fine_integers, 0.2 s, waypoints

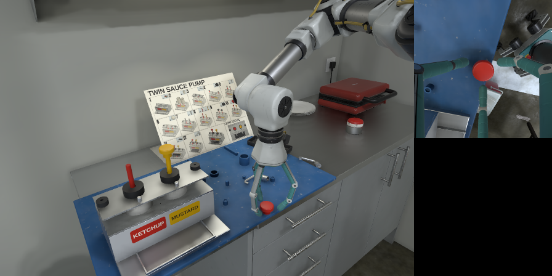R 237 -371 36, 0 0 -100, -29 96 0, 55, tips 0 -34 199, 29 17 199, -30 17 200. Base. Camera 381 203 525, 1 -90 -43, -100 2 -6
23680,-37124,3626,-4540,31081,1,5542,0,-3416,19933,2934,1715,19916,-2956,1717,19957,0,0,0

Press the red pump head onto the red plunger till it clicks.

23680,-37128,3599,-4540,31080,-6,5231,0,-3216,19933,2734,1615,19916,-2755,1517,19957,-1,3,1
